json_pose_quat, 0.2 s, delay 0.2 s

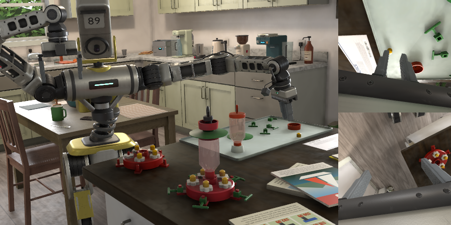R 291 -178 305, 0 0 -100, 0 100 0, 110. L 431 637 89, 1 22 -98, -100 7 1, 25. Base. Camera 1742 -346 486, -91 34 -22, 36 93 -5
{"right": {"position": [0.291, -0.178, 0.305], "rotation": [0.001, 0.000, 1.000, 0.001], "gripper": 0.110}, "left": {"position": [0.431, 0.637, 0.089], "rotation": [0.078, -0.676, 0.729, 0.077], "gripper": 0.025}, "base": [0.000, 0.000, 0.000]}

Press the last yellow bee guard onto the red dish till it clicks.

{"left": {"position": [0.443, 0.679, 0.045], "rotation": [0.081, -0.659, 0.744, 0.071]}}
